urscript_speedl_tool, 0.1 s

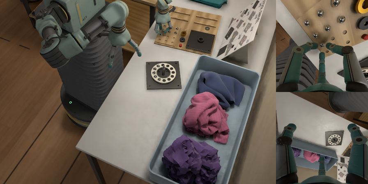R -96 993 863, 0 100 0, 55 0 83, 142, tips 0 -82 147, 71 41 147, -71 41 147. L 117 1278 1288, 0 100 0, 95 0 -33, 25, tips 0 21 147, 18 -11 147, -18 -10 146. Base. Camera 2110, -2 83 55, 100 2 0

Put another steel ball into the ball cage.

speedl(in_tool([0.000, 0.000, 0.000, 0.00, 0.00, 0.00]), a=5) # right
rq_move(0) # right
set_thumb([0.000, 0.000, 0.000]) # right
set_index([0.000, 0.000, 0.000]) # right
set_middle([0.000, 0.000, 0.000]) # right
speedl(in_tool([0.000, 0.000, 0.000, 0.00, 0.00, 0.00]), a=5) # left
rq_move(210) # left
set_thumb([0.000, 0.000, 0.000]) # left
set_index([0.000, 0.000, 0.000]) # left
set_middle([0.000, 0.000, 0.000]) # left
set_base([0.000, 0.000, 0.00])
